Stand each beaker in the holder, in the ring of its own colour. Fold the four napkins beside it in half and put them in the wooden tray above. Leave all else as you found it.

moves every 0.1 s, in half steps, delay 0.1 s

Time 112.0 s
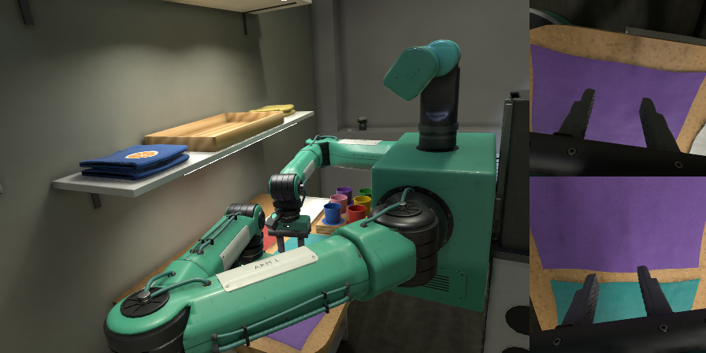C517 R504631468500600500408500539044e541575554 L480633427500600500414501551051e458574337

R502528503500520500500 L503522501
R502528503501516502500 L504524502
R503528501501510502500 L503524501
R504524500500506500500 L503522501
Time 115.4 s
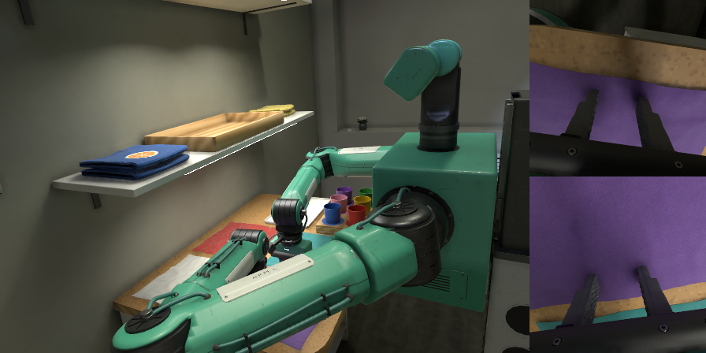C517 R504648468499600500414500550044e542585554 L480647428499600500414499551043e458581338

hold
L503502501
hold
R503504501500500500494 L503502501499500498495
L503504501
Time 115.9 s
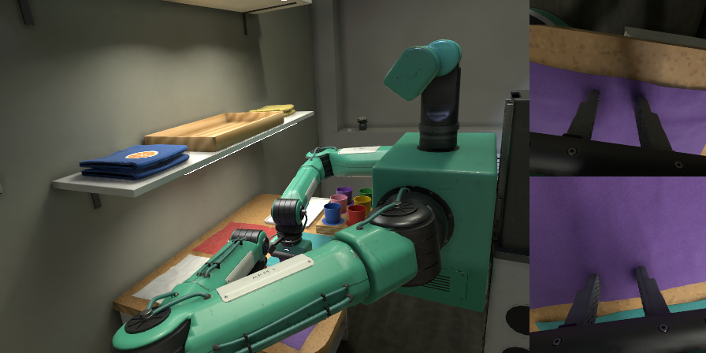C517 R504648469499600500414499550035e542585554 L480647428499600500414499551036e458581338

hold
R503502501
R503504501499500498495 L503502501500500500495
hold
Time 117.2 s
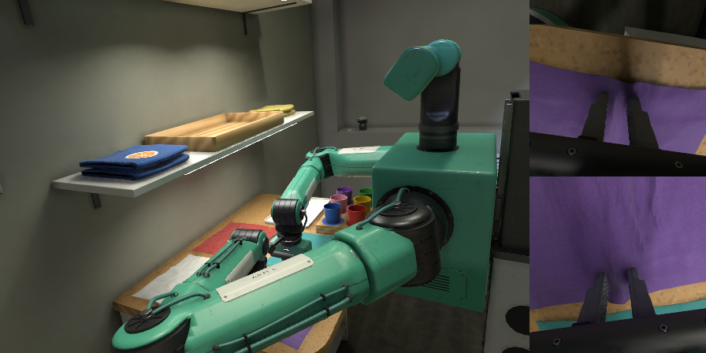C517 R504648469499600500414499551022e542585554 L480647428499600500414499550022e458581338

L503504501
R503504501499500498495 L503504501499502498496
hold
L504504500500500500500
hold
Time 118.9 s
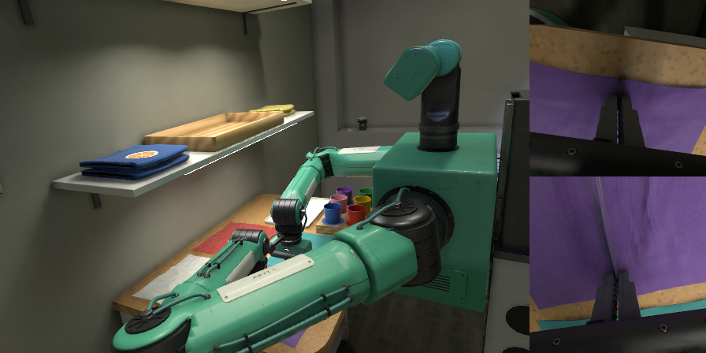C517 R504648469500600500414500551004e542585554 L480647428500600500414500551004e458581338

R503504501500500500495 L502504499500500500495
hold
hold
hold
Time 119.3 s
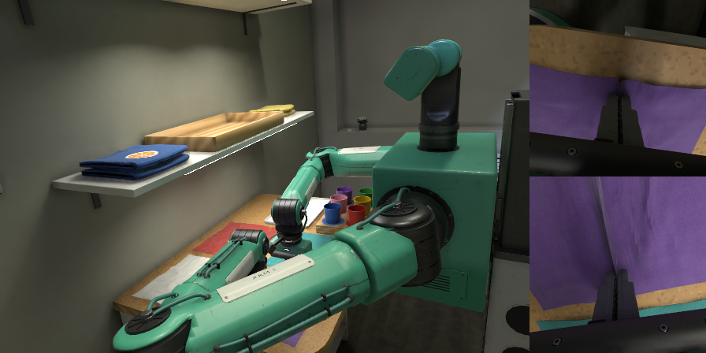C517 R504648469500600500414500551002e542585554 L480647428500600500414499551002e458581338

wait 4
R503502501 L503500501
R503498501 L503496501
R503490501 L500488500
R503480501 L502478499
R503470501 L503470501
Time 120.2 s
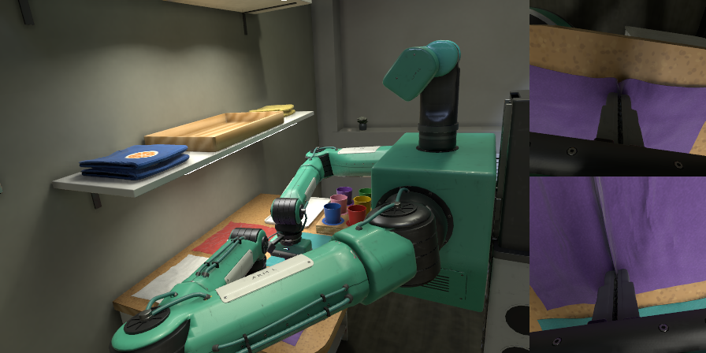C517 R504646469500600500414500551002e542584554 L480645428500600500414500551002e458580337

R503466501 L503466501
R501464502 L501464502
R501464502 L503464501
R501462502 L503462501
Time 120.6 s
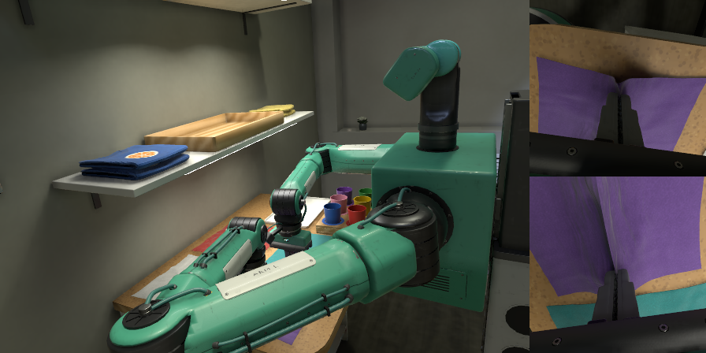C517 R504638469500600500414500551002e541580554 L480637428500600500414500551002e458577337

R503462501 L503462501
R503462501 L500462500
R503462501 L501462502
R501464502 L503464501
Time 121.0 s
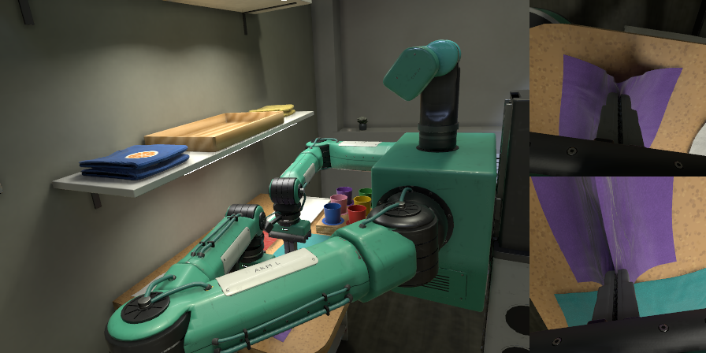C517 R504631469500600500414500551002e541576555 L480630428500600500414500551002e458574337

R503464501 L503464501497498499500
R503462501 L501462502
R503462501 L501462502
R503464501 L503462501e499480503
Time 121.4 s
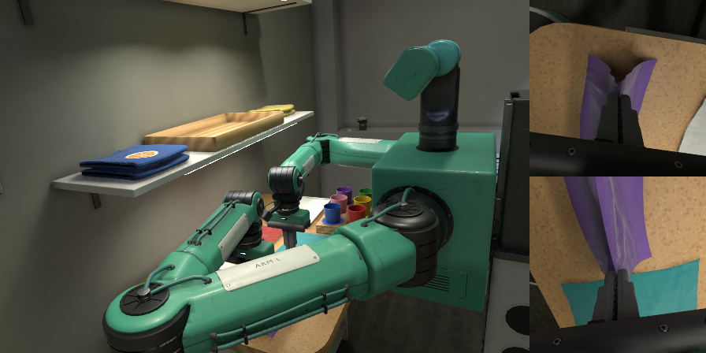C517 R504623469500600500414500551002e541571555 L480622428500600499413500550002e457571338

R502464499 L503462501e499478503
R501464502 L503464501
R501464502 L503466501
R503470501 L501470502
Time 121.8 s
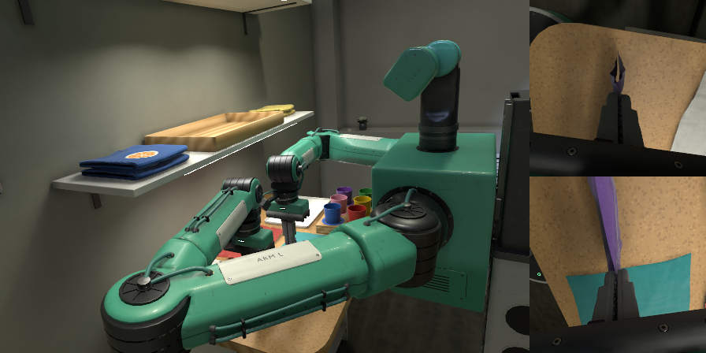C517 R504615469500600500414500551002e541567554 L480615428500600499413500550002e457567338

R503476501 L503474501
R503482501 L503482501
R503488501 L503488501
hold
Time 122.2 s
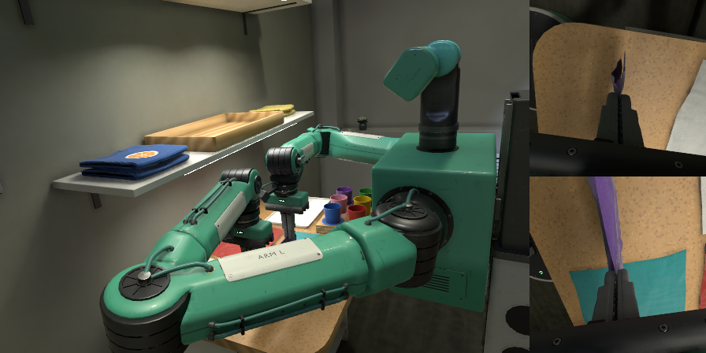C517 R504612469500600500414500551002e541565554 L480611428500600499414500550002e457566339

hold
hold
hold
hold
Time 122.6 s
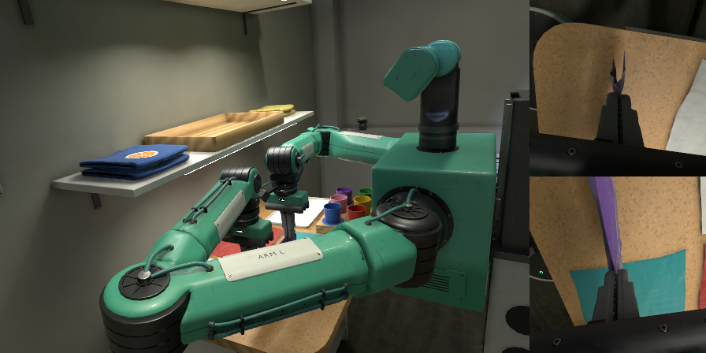C517 R504612469500600500414500551002e541565554 L480611428500600499414500550002e457565339

hold
hold
R503498501
R503494501 L503494501
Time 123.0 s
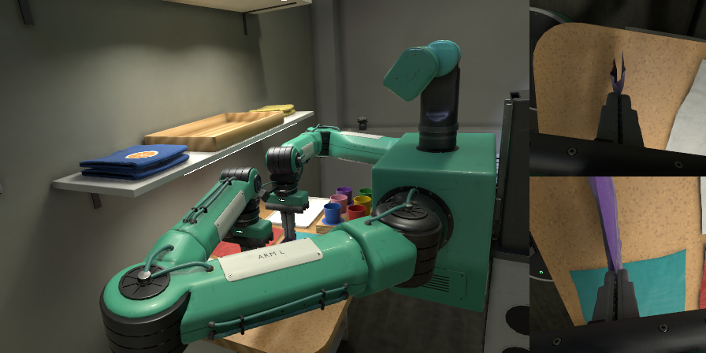C517 R504612469500600500414500551002e541565554 L480611428500600499414500550002e457565339

R503488501e500488500 L503488501e500488500
R503480501e500480500 L503480501e500478500
R503472501e500474500 L503472501e498474501
R503466501e500468500 L503466501e498470501
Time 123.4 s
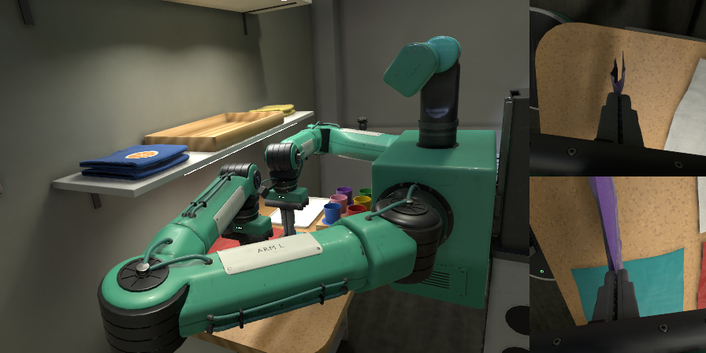C517 R504608469500600500414500551002e541561554 L480607428500600499414500550002e457562339

R503460501e500462500 L503458501e499460503
R503454501e500458500 L502452499e500458500
R503446501e500454500 L503446501e500454500
R503450501e500458500 L503452501e499458503
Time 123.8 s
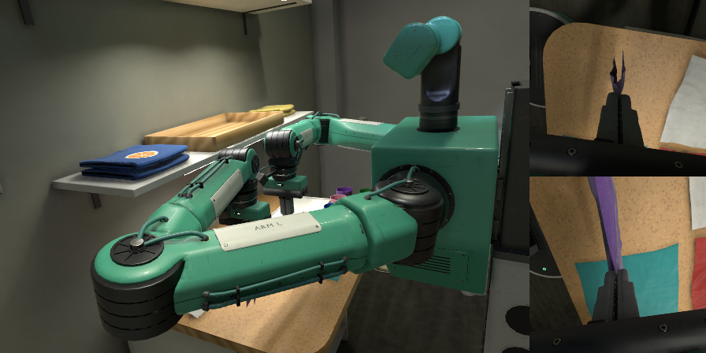C517 R504598469500600500414500551002e541552554 L480597428500600499414500550002e458552338

R503454501e500460500 L503454501e499460503
R503460501e500464500 L503460501e498464501
R503460501e500464500 L503460501e498464501
R503460501e500462500 L503458501e498462501
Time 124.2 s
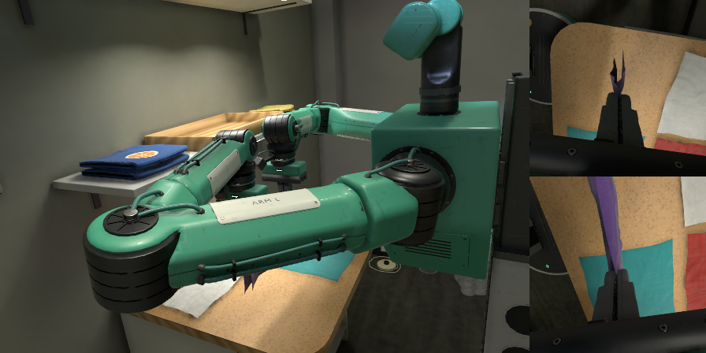C517 R504589469500600500414500551002e541543554 L480588428500600499414500550002e457544339

R503456501e500460500 L503456501e499458503
R503458501e500460500 L503458501e500460500
R503466501e500468500 L503466501e498470501
R503464501e500466500 L502462499e500466500
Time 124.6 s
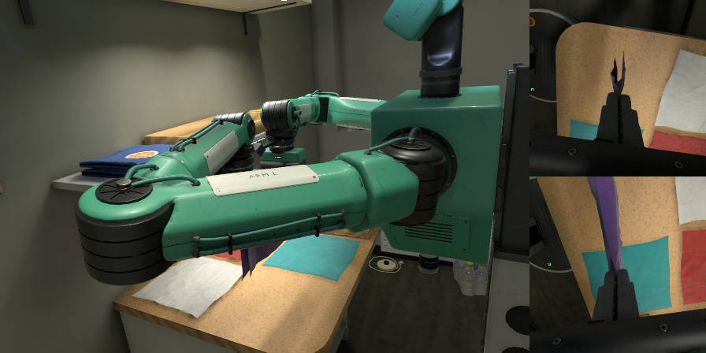C517 R504581469500600500414500551002e541535554 L480580428500600499414500550002e457536339

R503464501e500466500 L503462501e498466501
R503462501e500466500 L503462501e498464501
R503456501e500462500 L503458501e498460501
R503456501e501460502 L503456501e500458500
